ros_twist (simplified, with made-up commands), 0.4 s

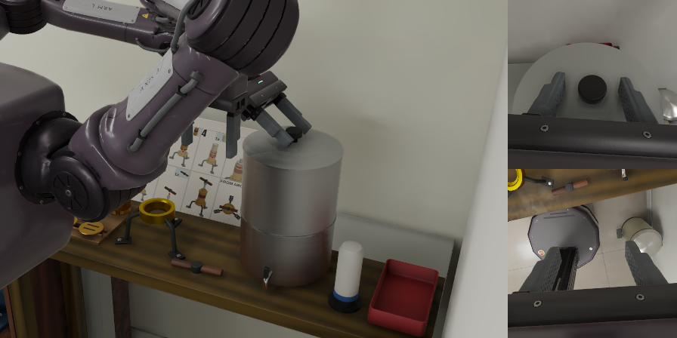R 323 -234 304, 0 0 -100, 0 -100 0, 73. L 496 -306 277, -3 -83 -56, -100 3 0, 61. Base. Camera -478 -738 751, 79 41 -46, 48 -88 4

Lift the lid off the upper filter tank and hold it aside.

right_twist: {linear: {x: 0.000, y: 0.000, z: 0.000}, angular: {x: 0.00, y: 0.00, z: 0.00}}
right_gripper: {position: 0.073}
left_twist: {linear: {x: 0.000, y: 0.001, z: 0.000}, angular: {x: 0.00, y: 0.00, z: 0.02}}
left_gripper: {position: 0.015}
cmd_vel: {linear: {x: 0.000, y: 0.000}, angular: {z: 0.000}}
